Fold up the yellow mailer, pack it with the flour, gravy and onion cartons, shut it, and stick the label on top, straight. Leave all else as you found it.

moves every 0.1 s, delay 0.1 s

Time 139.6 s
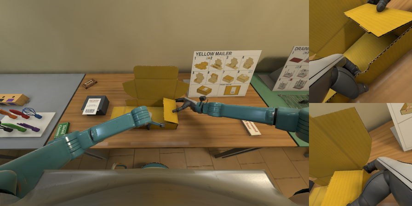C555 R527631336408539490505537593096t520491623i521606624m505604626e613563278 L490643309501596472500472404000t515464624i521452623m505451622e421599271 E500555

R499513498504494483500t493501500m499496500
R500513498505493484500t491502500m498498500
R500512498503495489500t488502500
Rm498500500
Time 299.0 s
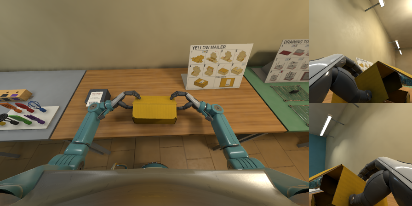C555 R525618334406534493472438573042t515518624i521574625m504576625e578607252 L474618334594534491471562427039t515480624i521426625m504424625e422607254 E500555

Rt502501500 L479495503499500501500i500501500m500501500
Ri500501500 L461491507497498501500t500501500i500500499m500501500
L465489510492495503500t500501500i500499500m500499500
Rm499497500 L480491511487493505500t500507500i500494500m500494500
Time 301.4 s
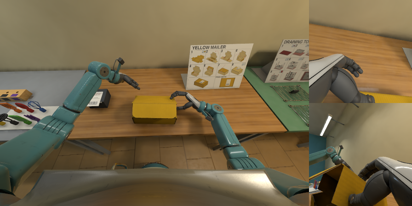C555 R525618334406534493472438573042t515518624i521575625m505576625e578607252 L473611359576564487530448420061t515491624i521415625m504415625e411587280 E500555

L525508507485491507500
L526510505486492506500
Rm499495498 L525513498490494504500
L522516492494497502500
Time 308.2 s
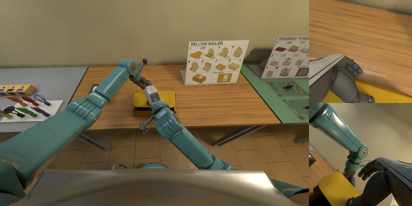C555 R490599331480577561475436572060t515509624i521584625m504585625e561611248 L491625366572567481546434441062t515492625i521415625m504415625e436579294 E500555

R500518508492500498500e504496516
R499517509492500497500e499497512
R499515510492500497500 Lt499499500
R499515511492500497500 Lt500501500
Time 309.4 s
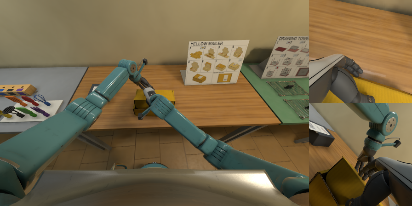C555 R489619337491596528470471591064t516507624i521586625m504586625e559605264 L491625366572567481546434441062t515492624i521415625m504414625e436580293 E500555

R497512488488500496500t500506500i500495500m500497500
R497510487486499495500t500507500i500494500
R497509487486499495500t500507500i500494500m500496500
R498509491487500496500t500505500m500496500
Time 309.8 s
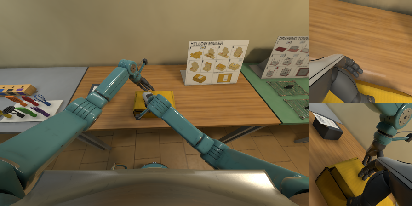C555 R489623331497599510468489594054t515514624i521582625m504584625e555604265 L491625366572567481546434441062t515492624i521415625m504414625e436580293 E500555

R499509494489500497500t500495500i501503500m500501500
R500506497494500498500t500494500m500501500
Rm500501500
hold
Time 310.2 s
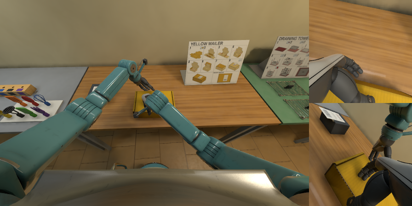C555 R488625329500600501468499595059t515511624i521583625m504585625e553603267 L491625366572567481546434441062t515492624i521415625m504414625e436580293 E500555

R500502500499500500500
Rm501500501
R501499500t500503500i500497501m501498501 L499497501500501500500t500496500i500503500m500503500
R506482498499499500500t500509500i500491501m500492501e508494512 L494480504501503501500t500490500i500509500m500508500
R513466496500497500500t500512500i500488500m500488500e522486525 L488463506503505502500t500487500i500512500m500512500
R529470490500494500500t500503500i500499500m500499500e543485523 L482465500506510503500t500489500i500512500m500512500
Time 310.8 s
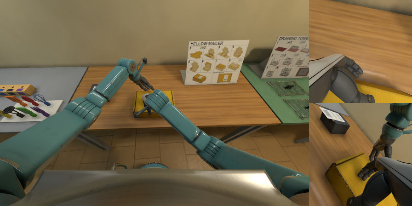C555 R490620328500600500467500594050t515515624i521578626m504580626e557601272 L489620367571568480545435439051t515486624i521421625m504420625e434577295 E500555

R544486484500492500500t501513498i499493498m500496499e556492505 L477479493507514504500t500490500i500512500m500512500
R552496481500490500500t500502500i500497500m500495500 L475488489508516504500t500491500i500504500m500505500
R553499481499489500500t500502500m500495500 L476490488509517504500t500493500i500505500m500506500
R553500481499490500500t500502500i500498500m500499500 L475493487509517505500t500498500
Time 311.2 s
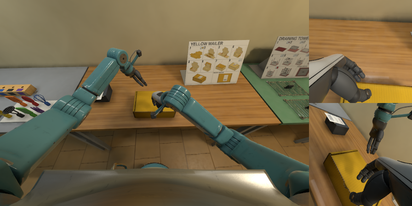C555 R505615323500600501458499591035t516524624i521572625m504575625e575599271 L481611364563573476537444426028t515475624i521433625m504432626e426577294 E500555

R553500481500490500500t500499500i500499500m500499500 L476493487508517505500t500501500i500501500m500501500
R553501481500490500500i500501500 L477494485508517505500t500495499i500504499m500502499
R553501481500490500500i500501500 L478495482508517505500t500499500i500501500m500501500
R553500481499490500500 L479498478508516505500t500497500i500502500m500502500
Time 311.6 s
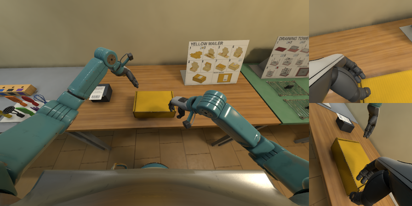C555 R528615315500600500445500583034t516523624i521571625m504572625e599595259 L470609358551581471520457412022t515472624i521435625m504434625e415579289 E500555

R553500481499489500500 L481500475509516504500t500493498i500505499m500504499
R553501481500490500500 L484502472509517504500t500501500i500499500m501500500
R548500483500491500500 L485503469508517505500m500499500
R530500489500494499500 L485504468508517505500i500497501
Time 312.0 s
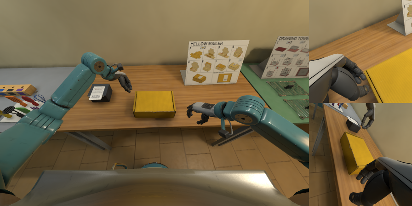C555 R553615306500600500431499573035t515522624i521572625m504572625e627569240 L461609346536589473497472404015t515468623i521438625m504437625e400581278 E500555

R511500497 L484504468508517505500
L484504469508516505500
L485504468508516504500
L485504467508517504500
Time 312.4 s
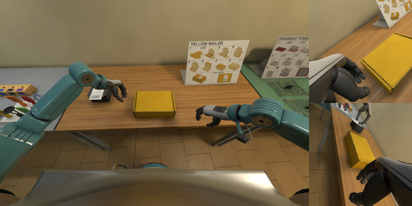C555 R558615304500600500429500570035t515522624i521572625m504572625e629565239 L454611333522595478476483404020t515471624i521436625m504436625e388581266 E500555

L484504468508517505500
L484505468508516505500
L485505468508516505500
L485504467508517505500
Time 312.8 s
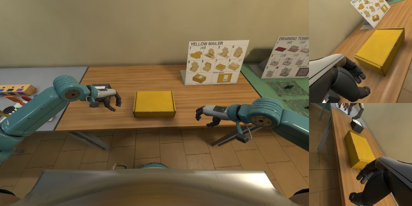C555 R558615304500600500429500570035t515522624i521572625m504572625e629565239 L448612321512598485457491410020t515471624i521436625m504436625e380577257 E500555

L484504467508517504500
L484505468509516504500
L485505470508515504500
L491502481505510503500
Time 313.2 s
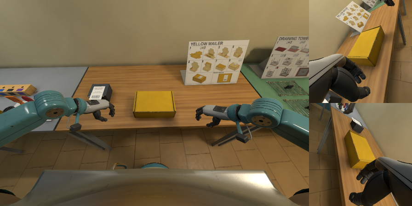C555 R558615304500600500429500570035t515522624i521572625m504572625e629565239 L441614307503600496437499423020t515471624i521436625m504436625e369564243 E500555

L497501493
hold
hold
hold
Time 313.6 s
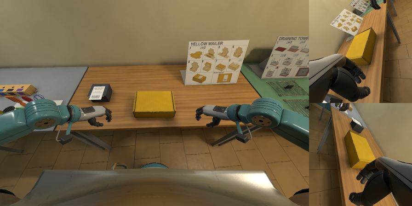C555 R558615304500600500429500570035t515522624i521572625m504572625e629565239 L438615303500600500430500429020t515471624i521436625m504436625e366557239 E500555

hold
R500500499
hold
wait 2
B500503500
